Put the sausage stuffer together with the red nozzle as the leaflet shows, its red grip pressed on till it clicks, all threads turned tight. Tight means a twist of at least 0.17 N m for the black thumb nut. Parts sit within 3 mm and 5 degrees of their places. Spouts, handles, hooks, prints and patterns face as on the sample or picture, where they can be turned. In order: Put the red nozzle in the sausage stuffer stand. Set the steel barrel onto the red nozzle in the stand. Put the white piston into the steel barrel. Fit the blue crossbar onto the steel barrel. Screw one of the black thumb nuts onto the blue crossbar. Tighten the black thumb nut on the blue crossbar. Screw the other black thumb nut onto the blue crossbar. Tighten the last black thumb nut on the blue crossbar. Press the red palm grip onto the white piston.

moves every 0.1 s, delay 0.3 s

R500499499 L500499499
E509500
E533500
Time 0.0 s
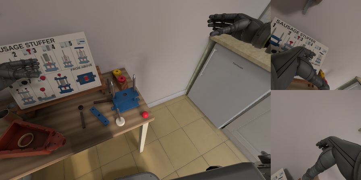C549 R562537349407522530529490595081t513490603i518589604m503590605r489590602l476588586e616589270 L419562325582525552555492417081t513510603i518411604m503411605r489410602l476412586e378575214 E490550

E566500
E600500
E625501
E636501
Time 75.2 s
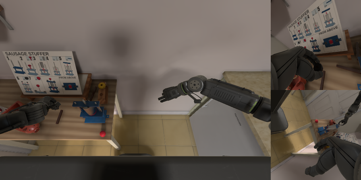C557 R547649332497593537406510468060t513503604i520575606m505576605r491534555l482533550e616581274 L393647318504599516560511420021t512479604i519446605m506445606r491464547l482465543e375560241 E500557

L533468494498525499500
L534469497498525499500
L534470500497525497500t502486497i500504499
L535472502497525496500
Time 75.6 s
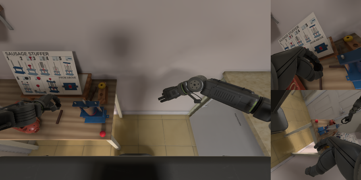C557 R547649332497593537406510468060t513503604i520575606m505576605r491534555l482533550e616581274 L403636314507599512534509406021t512479604i519446605m506445606r491464547l482465543e374547239 E500557

L537474505497525495500
L540479507496524494500e500504508
L544487508496524493500e498524508
L546498509496524493500e498566500
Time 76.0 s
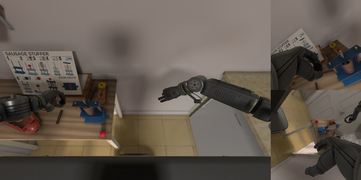C557 R547649332497593537406510468060t513503604i520575606m505576605r491534555l482533550e616581274 L415627314511599506507505400021t513479604i520445605m506445606r491464547l482465543e374540240 E500557

L545510509496524492500e506602494
L543522508497523492500e516613495
L543532507497524492500
L541536507499520493500
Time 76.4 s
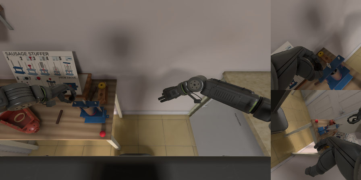C557 R547649332497593537406510468060t513503604i520575606m505576605r491534555l482533550e616581274 L429622317518598497480501402021t513479605i520445605m506445606r491464547l482465543e374546242 E500557

L534533506500513496500
L523524504
hold
L504505499500501500500
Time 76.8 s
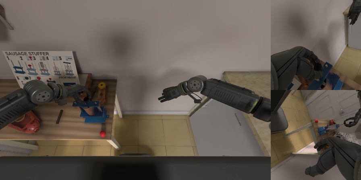C557 R547649332497593537406510468060t513503604i520575606m505576605r491534555l482533550e616581274 L442631320524596488456500410021t513479605i520445605m506445606r491464547l482465543e380579242 E500557

hold
hold
hold
hold
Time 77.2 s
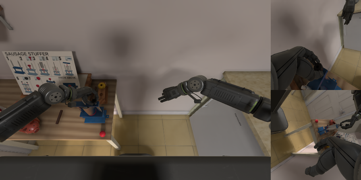C557 R547649332497593537406510468060t513503604i520575606m505576605r491534555l482533550e616581274 L448637321525596487451501413021t513479605i520445605m506445606r491464547l482465543e384587244 E500557

hold
L500500499501500501500
L500500499501500504500
L500502500501500504500
L500504500m499509496
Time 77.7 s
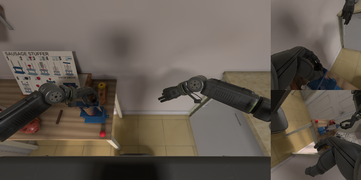C557 R547649332497593537406510468060t513503604i520575606m505576605r491534555l482533550e616581274 L448637321525596487451501413021t513479605i520445605m506445606r491464547l482465543e384587244 E500557

L500505499
L500506499500500501500
L500507499
L500507499
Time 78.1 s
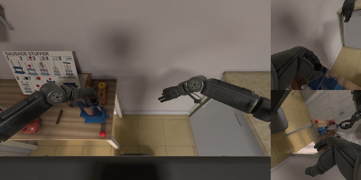C557 R547649332497593537406510468060t513503604i520575606m505576605r491534555l482533550e616581274 L448638321522597488451500413021t513479605i520445605m505445605r491464547l482465543e385588245 E500557

L500505499
L500503499
hold
hold
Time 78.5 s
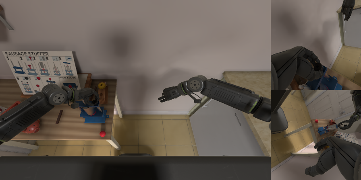C557 R547649332497593537406510468060t513503604i520575606m505576605r491534555l482533550e616581274 L448640321521597487451499413021t513479605i520445605m505445605r491464547l482465543e385589245 E500557

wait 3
L499500498
Lt499487497i499505499m500508497
hold
hold
Lt500493498i500503499m500504498
L500499498501499501500t501500500i501500500m500501500
L500500498502496504500t500501500i500499500m500499500
L501500498504493508500t500502500i500498500m500499500
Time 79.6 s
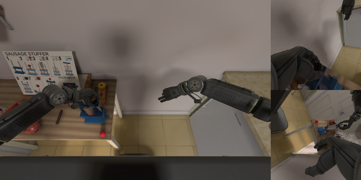C557 R547649332497593537406510468060t513503604i520575606m505576605r491534555l482533550e616581274 L447641321521597488451499413022t513479605i520445605m505445605r491464547l482465543e385589244 E500557

L502500498505490511500t500502500i499498500m500498500
L502499499506489513500t500503500i500497500m500498500
L502499499507489513500t500505500i500494500m500493499r500500501l500500502
L501499501507489512500t500504500m500494500r500502505l500501503
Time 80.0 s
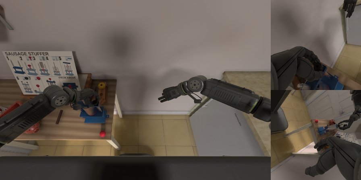C557 R547649332497593537406510468060t513503604i520575606m505576605r491534555l482533550e616581274 L448641321516598491455499411026t513481605i520443605m505442606r491464547l482465543e386590244 E500557

L497499511505492509500t500502500m500496500l500502505
L493499521r500501503
L498499528r500500502l500500502
L508499528t499497500r500500502l501500501
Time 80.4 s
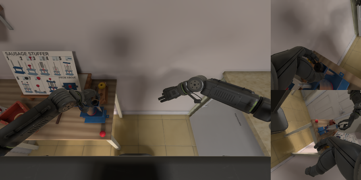C557 R547649332497593537406510468060t513503604i520575606m505576605r491534555l482533550e616581274 L447641321503600499467500406036t513485605i520437605m505436605r491466550l482466545e389594243 E500557

L519500518t501494500l501500501
L526499504t503493500r500500502l501500501
L522499486t505495500r500500502l500500502
L512499472t506498500
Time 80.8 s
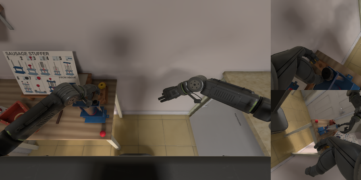C557 R547649333497593537406510468060t513503604i520575606m505576605r491534555l482533550e616581274 L447641330500600500469500405040t509489605i520437605m505436605r491466553l482467548e393598248 E500557

L495500470t505501500
L481500478t502506500
L474501495t498508501
L476501512t495508501
